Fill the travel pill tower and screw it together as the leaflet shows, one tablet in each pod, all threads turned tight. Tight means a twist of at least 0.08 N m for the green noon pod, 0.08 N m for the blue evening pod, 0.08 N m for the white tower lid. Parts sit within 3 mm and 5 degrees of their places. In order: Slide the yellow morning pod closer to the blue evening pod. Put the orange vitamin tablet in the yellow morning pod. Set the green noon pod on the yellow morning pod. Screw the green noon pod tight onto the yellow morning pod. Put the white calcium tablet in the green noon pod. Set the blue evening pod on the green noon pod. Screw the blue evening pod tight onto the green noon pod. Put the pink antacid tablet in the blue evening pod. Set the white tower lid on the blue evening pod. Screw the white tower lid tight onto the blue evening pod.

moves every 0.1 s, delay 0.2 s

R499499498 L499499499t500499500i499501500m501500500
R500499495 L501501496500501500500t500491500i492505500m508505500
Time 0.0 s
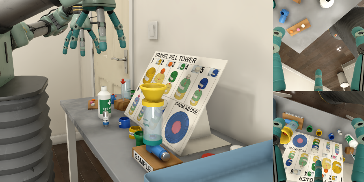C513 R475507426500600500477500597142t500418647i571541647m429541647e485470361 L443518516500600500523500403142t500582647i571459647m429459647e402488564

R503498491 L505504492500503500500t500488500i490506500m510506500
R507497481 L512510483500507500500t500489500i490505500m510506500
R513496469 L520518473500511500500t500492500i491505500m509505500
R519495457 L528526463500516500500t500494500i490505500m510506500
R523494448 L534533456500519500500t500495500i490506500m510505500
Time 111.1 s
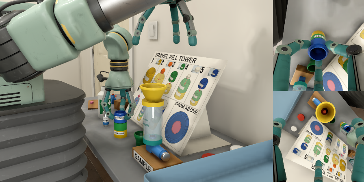C513 R520503414500600500441500581142t500418647i571541647m429541647e533469350 L486566452501600500537500593037t500525646i523487646m476487646e450477505

L498504500500578500500
L497504500500578500500
L497504500500578500500
L497504500500578500500
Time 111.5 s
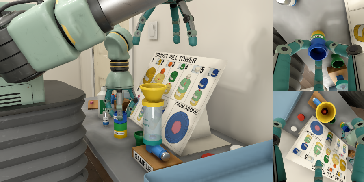C513 R520503414500600500441500581142t500418647i571541647m429541647e533469350 L486566452501600499598500520037t500525646i523487646m476486646e450474503

L497504500501579500500
L497504501501579500500
L497505501501578501500
L497506501500578501500
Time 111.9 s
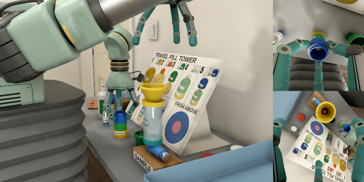C513 R520503414500600500441500581142t500418647i571541647m429541647e533469350 L486566452500600500584499446037t500525646i523487646m476487646e450472502

L497507502500578501500e503499496
L497508502500578500500e503499495
L497508502500578500500
L497508502501578500500
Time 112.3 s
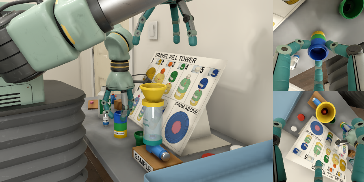C513 R520503414500600500441500581142t500418647i571541647m429541647e533469350 L486566451500600500512500401037t500525646i523487646m476487646e451470500

L497508502501578500500
L498508502501578501500
L498508502501578501500
L498508502500578501500
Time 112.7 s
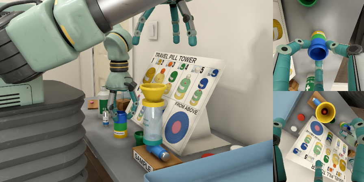C513 R520503414500600500441500581142t500418647i571541647m429541647e533469350 L486566451500600500432500427037t500525646i523487646m476487646e451469499

L498508502500578501500
L498508501500574500500
L497508501500554500500
L497508500500531500500
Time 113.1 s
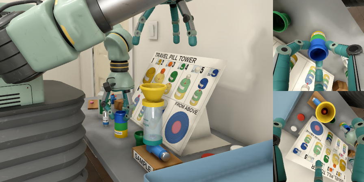C513 R520503414500600500441500581142t500418647i571541647m429541647e533469350 L486566452500600501400500504037t500525645i522485645m474487646e451468498

hold
hold
hold
hold
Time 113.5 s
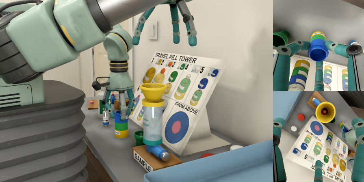C513 R520503414500600500441500581142t500418647i571541647m429541647e533469350 L486566452501600501405501530037t500524645i521484645m474488646e451468498

L498505501e503502498
L498502500
L498501500
L498500500t500483493i480514489m524511489
L498500500t500494498i492505497m509504497
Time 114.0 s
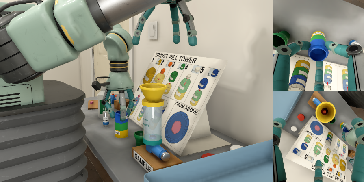C513 R520503414500600500441500581142t500418647i571541647m429541647e533469350 L486566452501600501405501530037t500524645i521485645m474488646e451467497

L498500500t500501500i500499500m499500500
Lt500502500i501499500m499499500
Lt500503500i502499500m498499500
Lt500504500i503498500m497498500
Lt500506500i506498500m497496500
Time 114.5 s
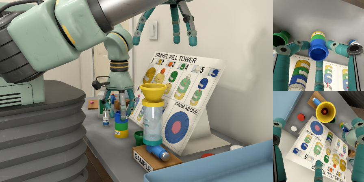C513 R520503414500600500441500581142t500418647i571541647m429541647e533469350 L486566452501600501405500531042t500527646i523483646m471486646e451467497

Lt500506500i506499500m498497500
Lt500504501i505500501m500498500
hold
L499498500i501501501
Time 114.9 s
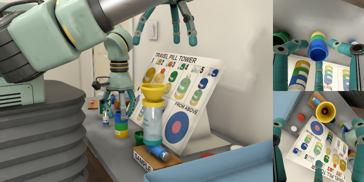C513 R520503414500600500441500581142t500418647i571541647m429541647e533469350 L486566452500600500405500531052t500533646i528482646m468483646e451467497

L499494500m501500500
L499488500
L498481500
L498476500
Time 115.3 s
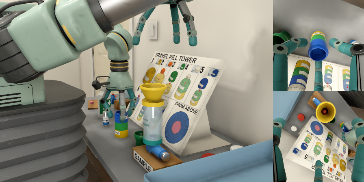C513 R520503414500600500441500581142t500418647i571541647m429541647e533469350 L486564452500600500405500531053t500535647i530483647m469483646e450466497

L498476500
L498479500
L498487500
hold
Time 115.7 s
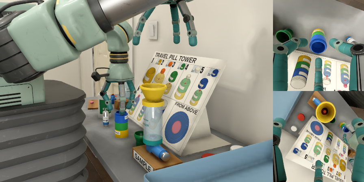C513 R520503414500600500441500581142t500418647i571541647m429541647e533469350 L486558452500600500405500531053t500535647i530483647m470483646e447462498

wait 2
Lt500501500i501500500
Lt500507502i506497502m494496502
Lt500519504i519489504m481489504
Lt500533502i528484502m468481502
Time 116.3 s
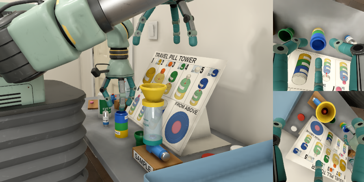C513 R520504414500600500441500581142t500418647i571541647m429541647e533469350 L486556452500600500405500531054t500535647i530483647m469483646e447461498

Lt500539498i533481498m468481499
Lt500525497i524486496m477487496
Lt500514497
Lt500506498
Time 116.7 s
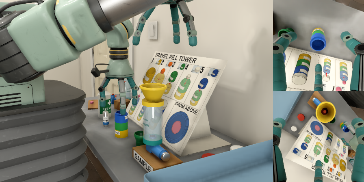C513 R520503414500600500441500581142t500418647i571541647m429541647e533469350 L486556452500600500405500531137t500577648i566462649m433461649e447461498

hold
hold
L497497504500494500500t500494500i497502500m503502500
L496495508500487500500t500487500i490506500m510506500
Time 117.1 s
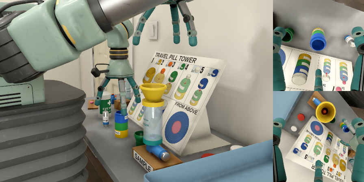C513 R520503414500600500441500581142t500418647i571541647m429541647e533469350 L486556452500600500405500531142t500583647i570460647m429459647e447461498

L492492515500473500500t500488500m510506500
L489489522500460500500t500490499i491505499m509505499
L486486529500447500500t500493500i491505500m509505500
L484484535500438500500t500495500i491505500m510505500e470489519
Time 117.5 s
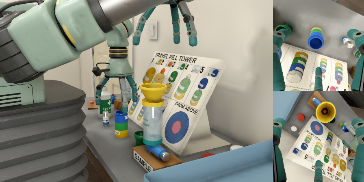C513 R520504414500600500441500581142t500418647i571541647m429541647e533469350 L485555455500600500401500513124t500570647i561465647m439465647e443459500

L483483538500433500500t500495500i490506500m510506500
L482483538500430500500t500494500i490505500m510506500
L482483538500430500500t500493500i490505500m510506500
L482483538500429500500t500492500i490506500m510506499e465491516
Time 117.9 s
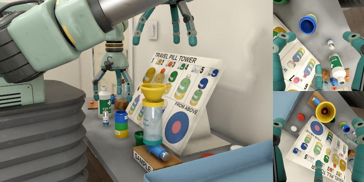C513 R520504414500600500441500581142t500418647i571541647m429541647e533469350 L480550466500600500416500446101t500562647i550472647m451472647e432456507

L482485538500429500500t500491500i490506496m510506495e466492514
L482488538500429500500t500491500i490506492m511506491e467501519
L482492538500430500500t500492500i489506487m512506487e468510523
L482496538500430500500t500489495i490506490m510506491e468518527
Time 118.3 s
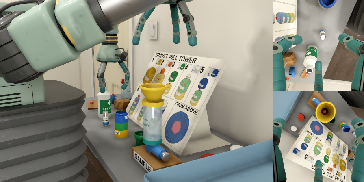C513 R520503414500600500441500581142t500418647i571541647m429541647e533469350 L475545479500600500481500402075t500552647i537479645m464479644e420453513

L482498539500430500500t500488492i491506494m509505495e468519525
L482499538500429500500t500489489i491505498m508505499e469522524
L482499538500429501500t500488490i494503499m505503499e470519520
L483499537500429501500t500490494i496502499m503502499e471521519
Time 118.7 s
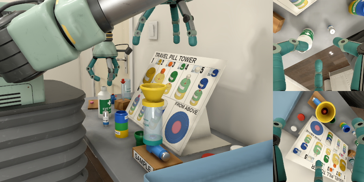C513 R520503414500600500441500581142t500418647i571541647m429541647e533469350 L469544492500600499558499418046t500538641i525486633m476486633e409459521

L483498538501430501500t500493498e472521517
L483499537501430500500t500495499e472518514
L482500538501430500500t500496500m501500500e473517512
L482502538500429500500t500504501i497502499m503501499e474521512
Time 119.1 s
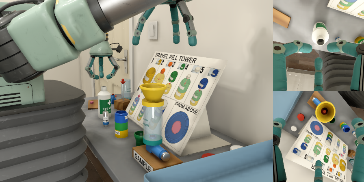C513 R520503414500600500441500581142t500418647i571541647m429541647e533469350 L464544504500600499599500485032t500527633i520489632m480489632e398465527

L482507538500429500500t500497500i499500500m501500500e476524512
L483515537500429500500
L483525537500430501500
L483532537500430501500
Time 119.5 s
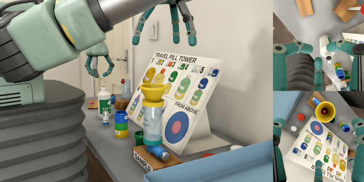C513 R520503414500600500441500581142t500418647i571541647m429541647e533469350 L458545517501600499579500561028t500525633i518489632m482489632e389472531

L483538537500430501500
L483541537501429500500i501500500
L483542537501429500500e489527506
L483542537501430500500
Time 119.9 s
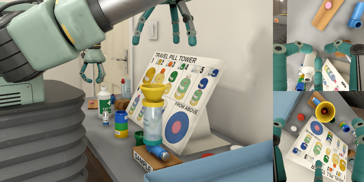C513 R520503414500600500441500581142t500418647i571541647m429541647e533469350 L452558532500600499500501600027t500522633i518489632m482489632e383482534

L484539534501435500500
L485534530501443500500
L489526523501456500500
L492517515500469500500
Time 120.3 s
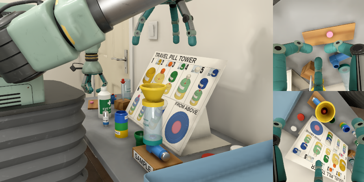C513 R520503414500600500441500581142t500418647i571541647m429541647e533469350 L448570542500600500438500578027t500522633i519489632m482489632e380491536

L496509508500483500500
hold
hold
hold
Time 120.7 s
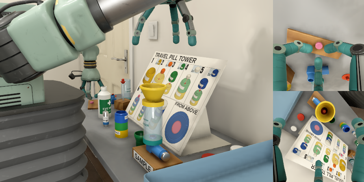C513 R520503414500600500441500581142t500418647i571541647m429541647e533469350 L445577548500600500415500552027t500522633i519489632m482489632e379494536

hold
hold
hold
L500498497
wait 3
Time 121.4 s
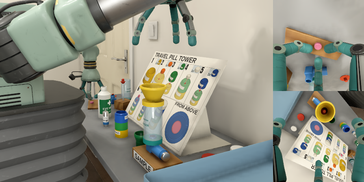C513 R520503414500600500441500581142t500418647i571541647m429541647e533469350 L445577548500600500414500552027t500522633i519489632m482489632e379494536

L500498499
hold
L500498499
L500500499
L499503499
L499506499
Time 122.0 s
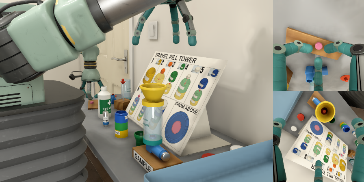C513 R520503414500600500441500581142t500418647i571541647m429541647e533469350 L445577547500600500414500552027t500522633i519489632m482489632e379494536

L499509499
L499509499
L500508499
L500504499
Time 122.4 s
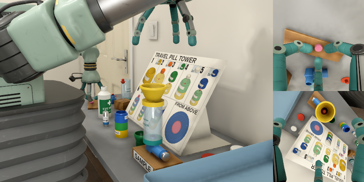C513 R520503414500600500441500581142t500418647i571541647m429541647e533469350 L445580547500600500414500552027t500522633i519489632m482489632e380496537

hold
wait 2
Lt500495500i496502500m504502500
hold
Li496502500m504503500
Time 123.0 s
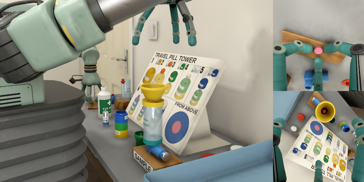C513 R520503414500600500441500581142t500418647i571541647m429541647e533469350 L445581548500600500414500552027t500521633i519489632m482489632e380496537

Lt500496500i496503500m504503500
Li496503500m504503500
Lt500496500i496503500m504502500
Lt500496500i496502500m504502500
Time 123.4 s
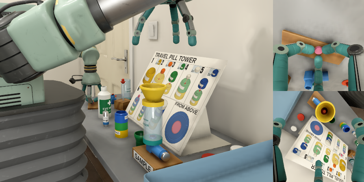C513 R520503414500600500441500581142t500418647i571541647m429541647e533469350 L445581547500600500414500552015t500515633i514492632m487492632e380496537

Lt500500499i499500499m501500499
Lt500499498i497501497m503502497
hold
hold
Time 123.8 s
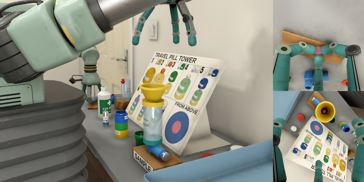C513 R520503414500600500441500581142t500418647i571541647m429541647e533469350 L445581547500600500414500552012t500514633i513493633m488493633e380496537

hold
L500496498
L500491496
L501482490500502500500
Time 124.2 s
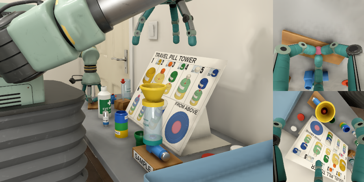C513 R520503414500600500441500581142t500418647i571541647m429541647e533469350 L445581547500600500414500552012t500514633i512493632m488493632e380496537

L503472482500504500500
L506461471500507500500e501478497
L509453460500509500500
L510448451500511500500
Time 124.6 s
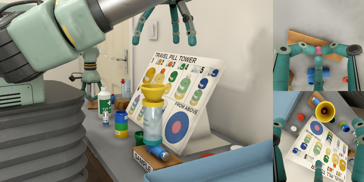C513 R520503414500600500441500581142t500418647i571541647m429541647e533469350 L446575544500600500416500554012t500514633i512493632m488493632e379493536

L511447446500512500500
L511449443500513500500
L512454441500514500500
L513464437500515500500
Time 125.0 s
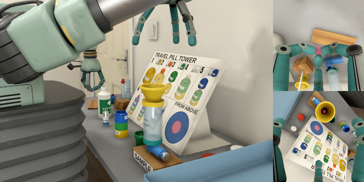C513 R520503414500600500441500581142t500418647i571541647m429541647e533469350 L450559529501600500423500564012t500514633i512493632m488493632e381483534

L515474433500516500500
L519485430499517501500e547481492
L523493429499518501500e557483489
L529498430499519500500
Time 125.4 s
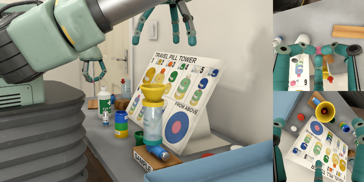C513 R520503414500600500441500581142t500418647i571541647m429541647e533469350 L455547505501600501437500578012t500514633i512493632m488493632e391476532

L534502431500518500500
L538506434499518500500
L540511435499518500500
L540517437499518499500
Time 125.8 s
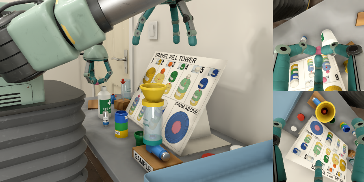C513 R520503414500600500441500581142t500418647i571541647m429541647e533469350 L466547483500600501455499589012t500514633i512493632m488493632e414472526

L539522439499517499500
L536523444500516499500e563513463
L532521451500514499500i498502499
L524516462500511499500
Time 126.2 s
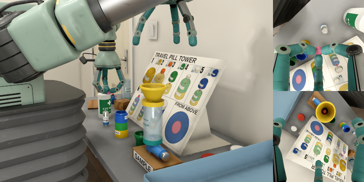C513 R520504414500600500441500581142t500418647i571541647m429541647e533469350 L478553465500600500471500596012t500514633i512493632m488493632e438475515

L516511474499507499500
L508506486
hold
L499500499500501500500
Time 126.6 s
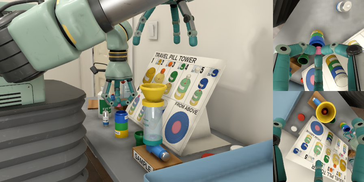C513 R520504414500600500441500581142t500418647i571541647m429541647e533469350 L486559452500600500483500599012t500514633i513493633m488493632e448478507

hold
hold
hold
L499503501
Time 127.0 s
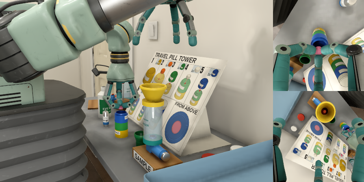C513 R520503414500600500441500581142t500418647i571541647m429541647e533469350 L487559451500600500484500599012t500514633i513493633m488493632e449478506

L500508503
L499511503
L499510502
L499506501
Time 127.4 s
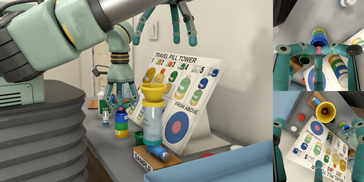C513 R520504414500600500441500581142t500418647i571541647m429541647e533469350 L487561452500600500484500599012t500514633i513493633m488493632e449480507

L499503500
L499501500
Lt500499499m502501499
Lt500499500i499501500m501500500
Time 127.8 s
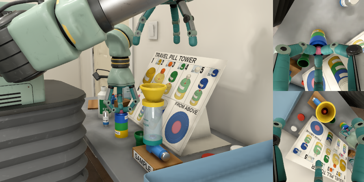C513 R520504414500600500441500581142t500418647i571541647m429541647e533469350 L487563452500600500484500599012t500514633i513493633m488493632e449481507

Lt500501500i501500500m499500500
Lt500502500i502499500m498499500
Lt500504500i504498500m496498500
Lt500507500i506496500m493496500
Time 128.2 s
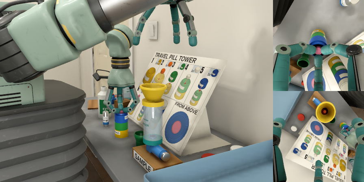C513 R520504414500600500441500581142t500418647i571541647m429541647e533469350 L487564452500600500484500599012t500515633i513493633m488493632e449481507

hold
hold
hold
hold
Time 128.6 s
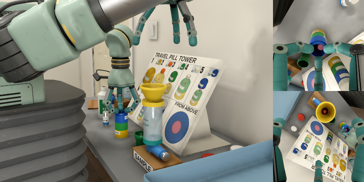C513 R520504414500600500441500581142t500418647i571541647m429541647e533469350 L487564452500600500484500599026t500522633i518490633m482490632e449481507

L498498500t500503500i503498500m497498500
L498493500t500509500i508495500m492495500
L498486500
L499479500
L499476500
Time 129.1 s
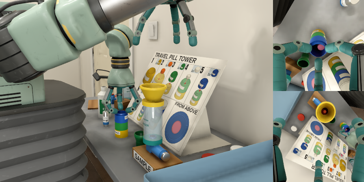C513 R520504414500600500441500581142t500418647i571541647m429541647e533469350 L487563452500600500484500599039t500528633i524486633m477486632e449480507

L499481500
L498489500
hold
hold
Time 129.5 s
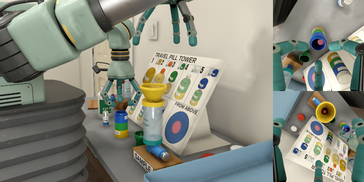C513 R520503414500600500441500581142t500418647i571541647m429541647e533469350 L487556452500600500484500599046t500531633i527484633m473484632e448477507

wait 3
L498499501
hold
hold
L498499501
hold
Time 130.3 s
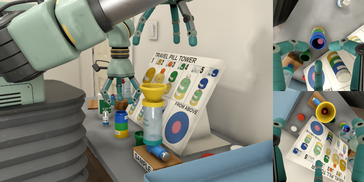C513 R520504414500600500441500581142t500418647i571541647m429541647e533469350 L487556452500600500484500599046t500531633i527484633m473484632e447476507

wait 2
Lt500503504i507496508m493496509
Lt500512512i514492514m486492514
Lt500522513i516491511m484491511
Lt500528508i520489505m480489505
Lt500528503i523487502m477487502
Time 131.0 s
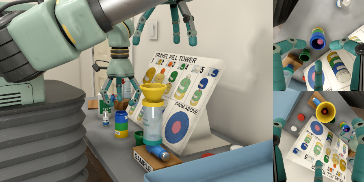C513 R520504414500600500441500581142t500418647i571541647m429541647e533469350 L487556453500600500484500599067t500539641i537478644m463478643e447476507

Lt500528500i525486501m475485501
Li516491501m484491501
Li509494499m490494499
Lt500504499
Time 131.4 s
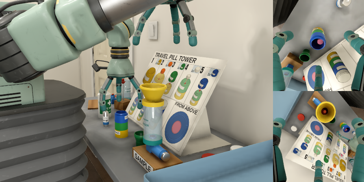C513 R520504414500600500441500581142t500418647i571541647m429541647e533469350 L487556453500600500484500599140t500579647i568461647m432461647e447476507

Lt500502500
L499500497t500501500
L500500492
L502501482
